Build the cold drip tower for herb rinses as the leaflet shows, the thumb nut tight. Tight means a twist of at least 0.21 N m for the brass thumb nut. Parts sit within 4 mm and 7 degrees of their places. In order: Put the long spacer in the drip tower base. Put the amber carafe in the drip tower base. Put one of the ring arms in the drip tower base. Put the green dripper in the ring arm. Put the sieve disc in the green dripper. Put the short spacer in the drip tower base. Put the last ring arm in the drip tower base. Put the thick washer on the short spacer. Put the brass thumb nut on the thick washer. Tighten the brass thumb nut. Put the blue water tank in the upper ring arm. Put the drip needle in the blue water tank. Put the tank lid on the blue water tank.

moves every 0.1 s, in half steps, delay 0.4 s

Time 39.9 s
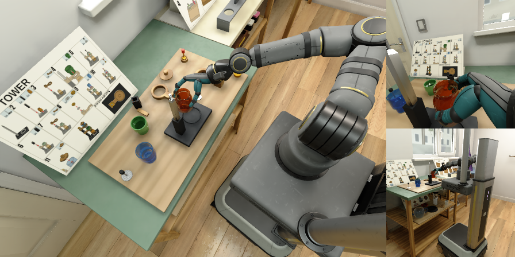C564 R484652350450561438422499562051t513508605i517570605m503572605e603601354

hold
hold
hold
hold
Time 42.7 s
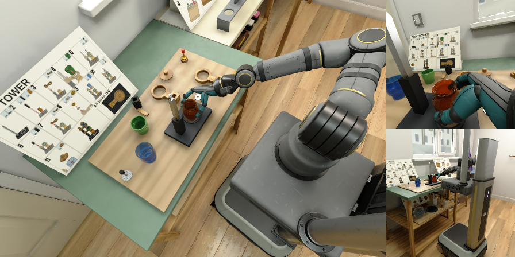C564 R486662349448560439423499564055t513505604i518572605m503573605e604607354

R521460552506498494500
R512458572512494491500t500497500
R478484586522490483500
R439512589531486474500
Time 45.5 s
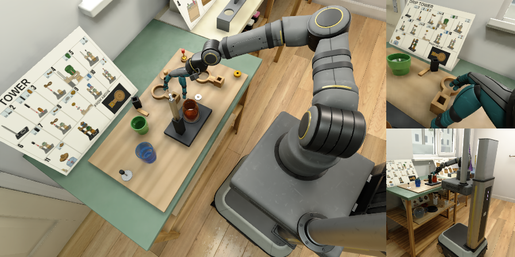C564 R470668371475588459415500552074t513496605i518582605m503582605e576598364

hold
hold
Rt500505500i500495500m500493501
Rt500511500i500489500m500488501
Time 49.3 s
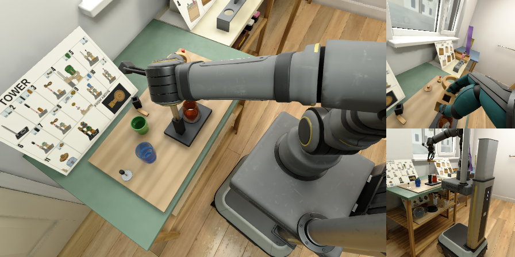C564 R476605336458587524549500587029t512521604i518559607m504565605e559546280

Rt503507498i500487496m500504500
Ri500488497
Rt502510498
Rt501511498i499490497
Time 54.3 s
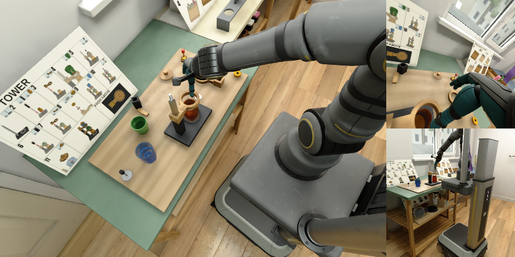C564 R484632357482598493467500594079t513494605i518585605m504586605e559543305

R388560470471442527500
R396580456464452530500
R409590445461464528500
R424590444463474525500
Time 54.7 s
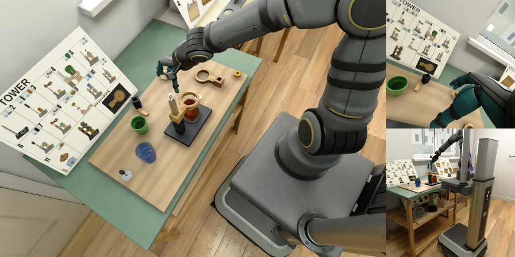C564 R465635358482596480429501570079t513494604i518585605m504586605e558552333

R443576451471484518500
R462558462480490511500
R479532476489496507500
hold
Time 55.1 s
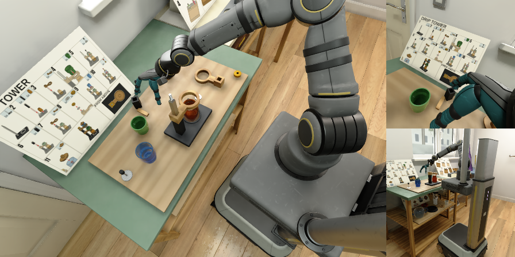C564 R448649350477587456412501547079t513494605i518585605m504586605e553579357

hold
hold
hold
hold
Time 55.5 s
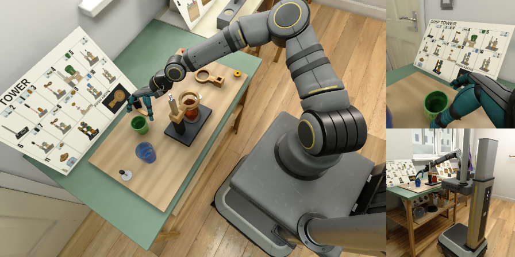C564 R442658343475580445409500542079t513494605i518585605m504586605e550590361

hold
R500496500
Re505506503
hold
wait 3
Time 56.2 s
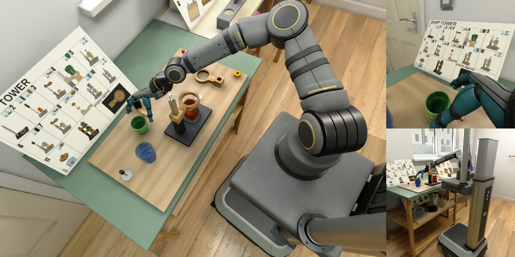C564 R442658343474579445409500542079t513494605i518585605m504586605e550590361

R496514491
R492530482
R489540475
R488538477
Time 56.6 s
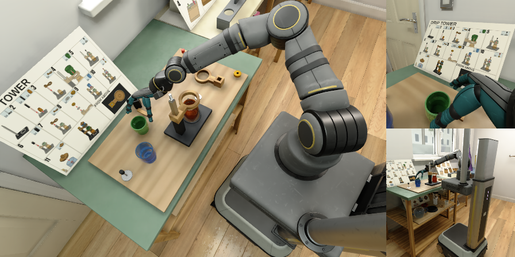C564 R442658343474579445409500542079t513494605i518585605m504586605e550591361

R493526484
hold
hold
R500500500
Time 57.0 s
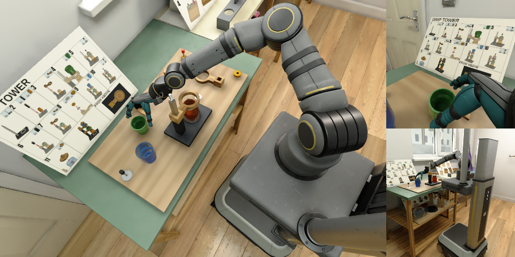C564 R440664340474579444409500542079t513494605i518585605m504586605e546592360

hold
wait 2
Rt500502500i500497500m500497500
Rt500508500i500492500m500491500
Rt500511500i500489500m500488500
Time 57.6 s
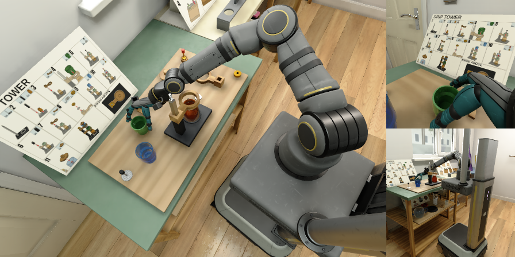C564 R439665339474579445409500542079t513494605i518585605m504586605e545592360

Rt500511500i500489500m500488500
Rt500510500i500489500m500488500
Rt500501500i500499500m500499500
Rt500507500i500497500m500499500
Rt500515499i500493499m500498499
R502496501t501520498i500489499m500494499
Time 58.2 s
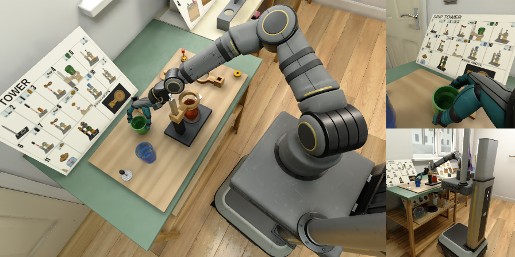C564 R439665339474579445409500542056t513505605i518573606m504573605e545592360

R502478504
R507456508t501520498i499487499m500491499
R523430525i499486499
R542414539
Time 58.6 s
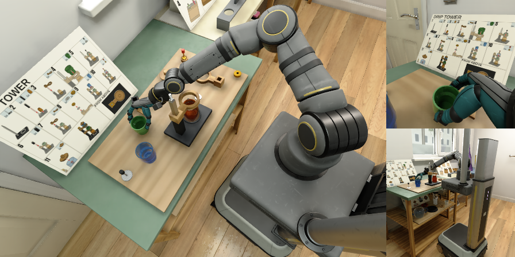C564 R439665339474579445409500542052t513507605i518571605m504572605e545592360

R567402548t502520498
R582400546
R597400536
R608404526
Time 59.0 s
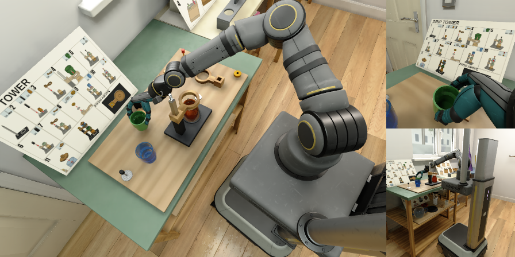C564 R443656342474579445409500542051t512507605i517571605m504571605e551588360

R616412515
R622422509e629490469
R623442504e626504462
R616464500e615514461
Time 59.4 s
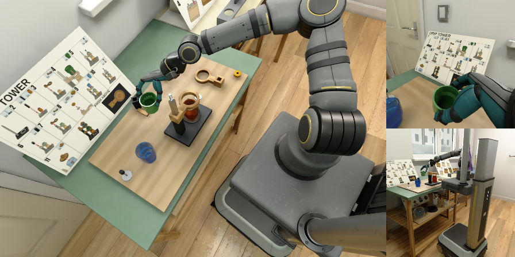C564 R458639349474579445409500542051t513507605i517571605m504571605e570582360

R590490497e586518467
R560508496e557518478
R530514497
R512508500
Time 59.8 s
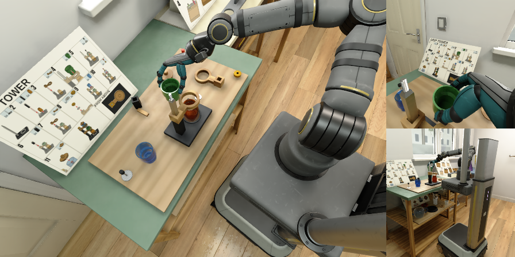C564 R479628350474579445409499542051t513507605i517571605m504571605e592580354

hold
hold
hold
hold
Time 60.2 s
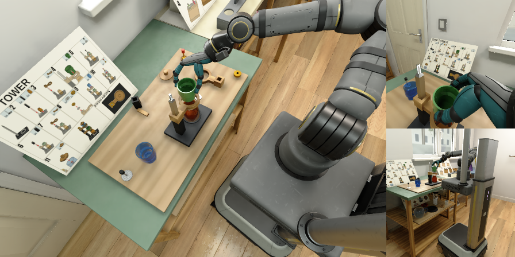C564 R486629349474579445409500542051t513507605i517571605m504571605e599583351

hold
Rt500520497i500487499
R499502502
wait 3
R498510499503500499500
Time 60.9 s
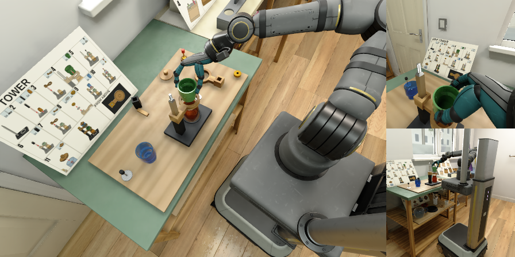C564 R486630349474579445409500542051t513507605i518571605m504571605e599583351

R499520497505500499500
R499532497507500500500
R500538500
R500540500
R500536500
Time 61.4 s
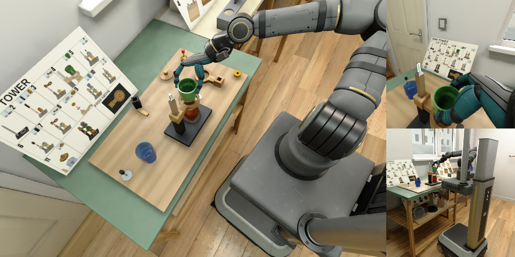C564 R486631349475580445409500542051t512507604i518570605m504571605e599583351

R500528500
R499520502t502520498
hold
hold
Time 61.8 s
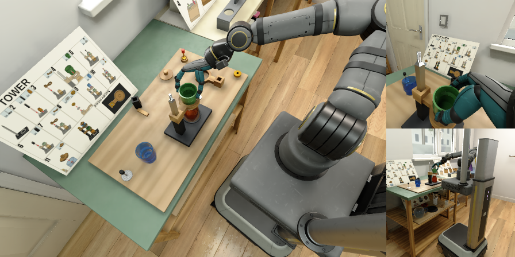C564 R486637349474581447409499542051t512507604i518570605m504571605e598583352

hold
R500502500498500499500t501516499i499491499m500495499
Rt500505500i500497500m500498500
Rt500499500i500501500m500501500
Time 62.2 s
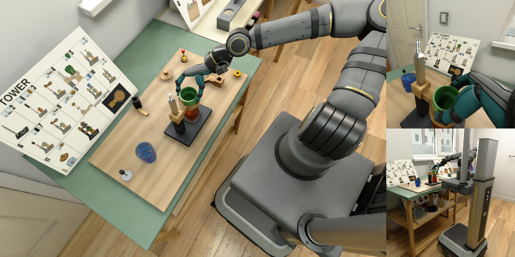C564 R486640349474581447409498542051t513507604i518570605m504571605e598584352

Rt500499500i500501500m500501500
Rt500499500i500502500m500502500
R499498502t500498500i500503500m500503500
R505486515t500495500i500506500m500507500
R511470529t500491500i500509500m499512500
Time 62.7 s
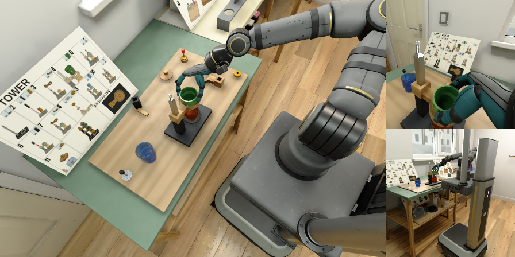C564 R486640349474581447409499542055t513504604i518572605m504572605e598584352

R516462537t500493500m499509500
R516460537t500496500m499504500
R511472525
R505486515t500501500
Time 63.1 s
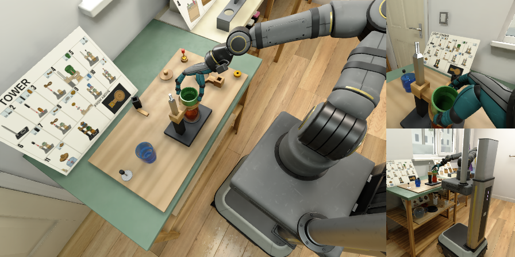C564 R487638351475581447409499542065t513500605i518578606m504578605e599584352

hold
hold
hold
hold
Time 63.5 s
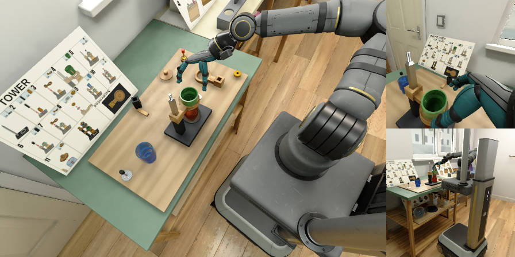C564 R489633356475581447409499542074t513496605i518582605m503582605e601585351

Rt500499500i499502500m500495500
Rt500497500i498504500m500479494
Rt500494499i496506499m501460477
Rt500494499i496505499m502461464
Rm502476467
Rm501491480
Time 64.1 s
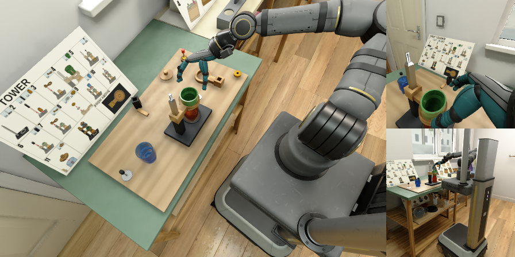C564 R489633356475581447409499542072t513496605i517584605m503576604e601586351

hold
Rm500499495
R497496498t500502501i499497501
R484484491496502502500t500508501i499492501m500500497
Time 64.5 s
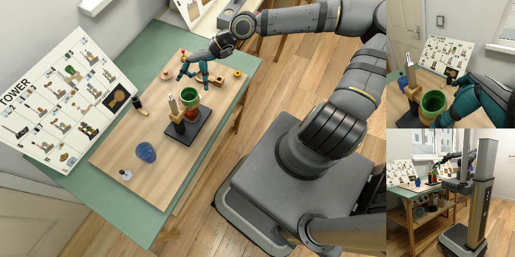C564 R489633356475581447409499542060t513490603i513587605m505538568e601586351

R467470481490504506500t500511501i499488501
R440450468481506510500t500512501i500489500e467494518
R419436453474510513500i500491499e453490521
R403428437470510515500t500506499i500491499e440478520
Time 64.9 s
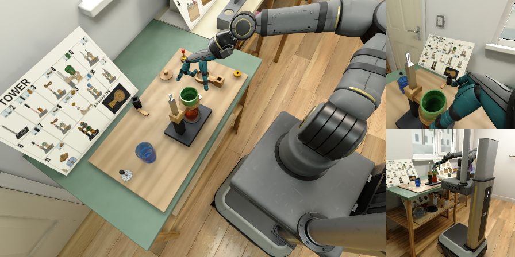C564 R489632355474580446409499542056t513491604i513584605m505537563e600585351

R397430422469512517500t500503498i500490500e429464514
R396440407473514514500t500506499i500495500e424448504
R400454393477514512500t500510500i500496500e415430487
R406472378482514511500t500502500i500497500
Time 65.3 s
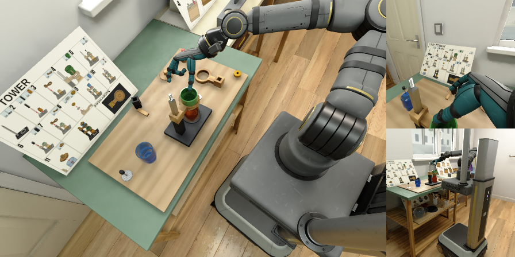C564 R476623348467571438411499546037t513504605i513570605m505537563e593583354

R411490370488512509500t500507500i501490499m500500498
R417516368493512505500t500502500i500499500m500500499
R422542376499512502500t500504500m500500501
R431574395504514498500m500500501
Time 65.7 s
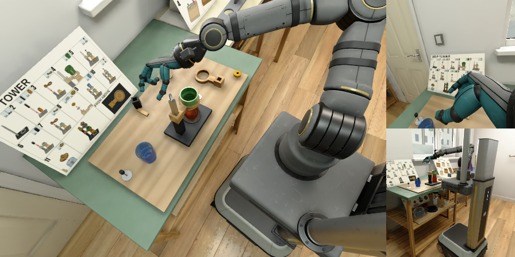C564 R459613330457559431415500553026t513511605i513564605m505537563e578572353

R441600419510512494500t500502500
R453622450516512493500
R464638474519510490500
R474642489521508487500
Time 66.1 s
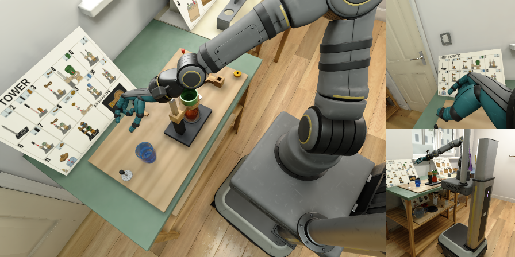C564 R445620308453557433419501558022t513514605i513562605m505536562e556557339

R478638494520506486500
R482612492514504487500
R484582488509504492500
R489548491
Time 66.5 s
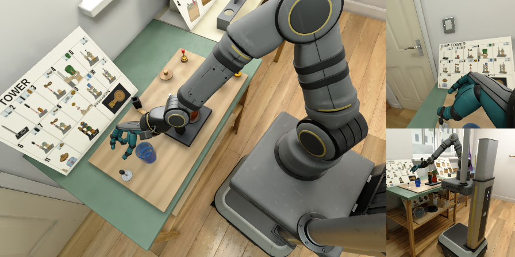C564 R437642301452564440422500562022t513515605i513563605m505536562e535559329

hold
hold
hold
hold
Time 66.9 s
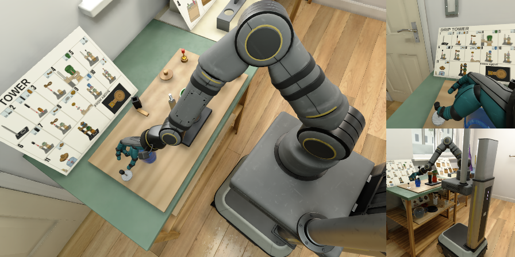C564 R434658299455570445423500564022t513515605i513563605m505536562e524566326

hold
hold
R502498504
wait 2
R502498501
hold
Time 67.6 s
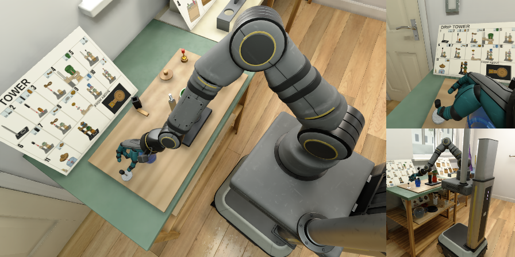C564 R434659299455571446423500564022t513515605i513563605m505536562e523566325

hold
R493508492
R485518482
R479526476
R481526477
R487518486
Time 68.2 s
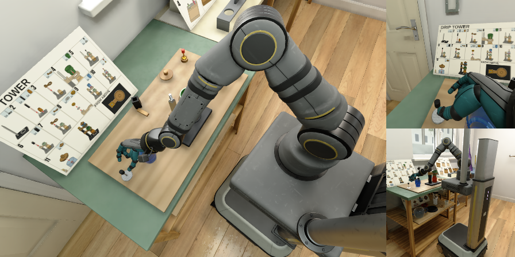C564 R434659299455571446423500564022t513515605i513563605m505536562e523566325

R495508493
hold
hold
hold
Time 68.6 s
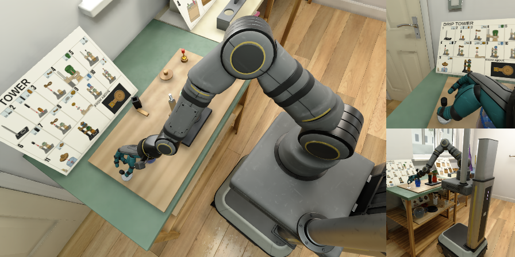C564 R431663295455571446423500564022t513515605i513563605m505536562e519570324

Rt500503500i500498500
Rt500505500i500496500
Rt500505500i500496500
Rt500505500i500495500
Rt500505500i500496500
Rt500505500i500495500
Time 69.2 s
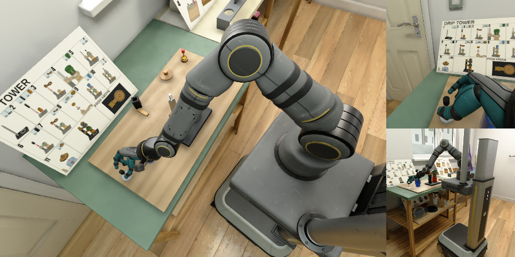C564 R430663295455571446423500564019t513517605i513561605m505536562e518571323

Rt500505500i500495500
Rt500504500i500495500
Rt499505500i500495500
Rt499505500i500495500
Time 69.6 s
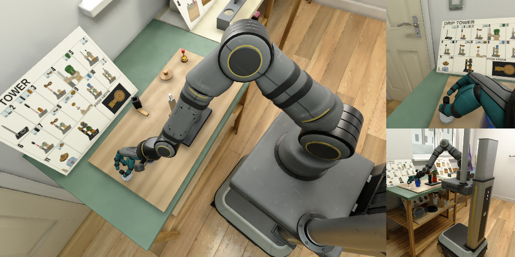C564 R430663295455571446423500564011t513523605i513557605m505536562e518571323

Rt500505500i501495500
Rt500503499i500497499
Rt501508497i501492497m500500498
Rt501513495i502488495m500500497
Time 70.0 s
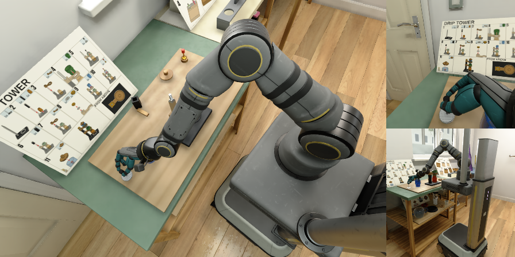C564 R430663295455571446423500564004t513527605i513552606m505536562e518571323

R501496503t501514495i502487495
R502476501t501515495m500500497
R502450501m500500497
R502416497t502514495
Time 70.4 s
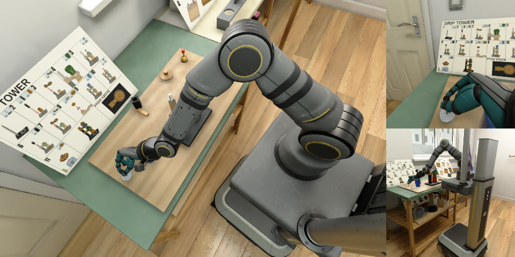C564 R430663295455571446423500564002t513528605i513550605m505537561e518571323

R504390493m500500497
R505368491
R508356491500498500500
R508350491i502487495m500500498
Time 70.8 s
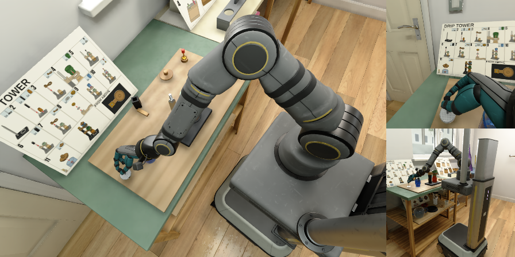C564 R431656295455571446423500564002t512529604i513550605m505537558e522566322

R509348492
R510348494
R515350506m500501498
R526360531
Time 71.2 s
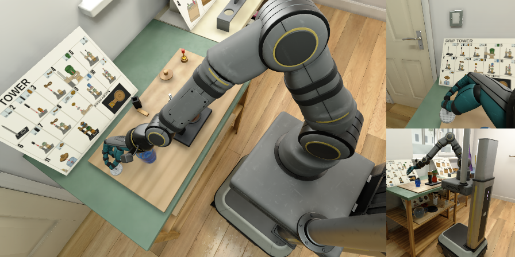C564 R432633293455571446423500564001t513529604i513550605m505537555e535553314

R538376559
R552414590
R559450613
R563486627
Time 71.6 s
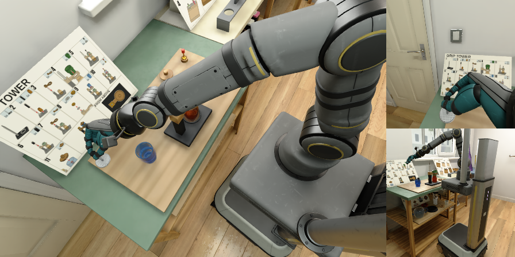C564 R434608294455571446423500564002t513529604i513550605m505538553e549546305

R565510630
R571526629
R578536624
R589544614
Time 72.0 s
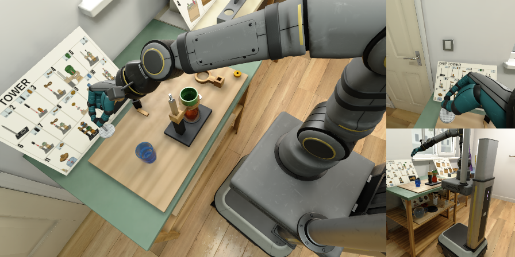C564 R443597311455571446423500564002t513529604i513550605m505538553e558544302

R597550603
R608556586
R617560570
R616562556
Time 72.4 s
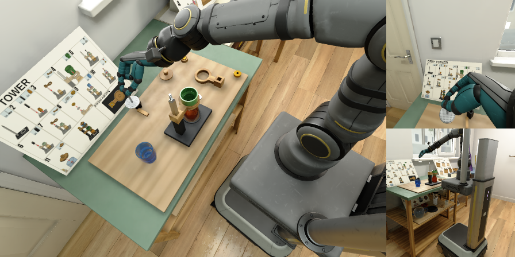C564 R456602332455571446423500564002t513529604i513550605m505538553e560543303

R607560543
R578556529
R552548518
R524532510
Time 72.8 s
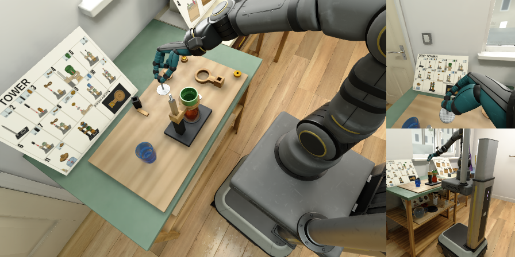C564 R475612345454571446423500564002t513529604i513550605m505538553e563543304

hold
hold
hold
R500500500
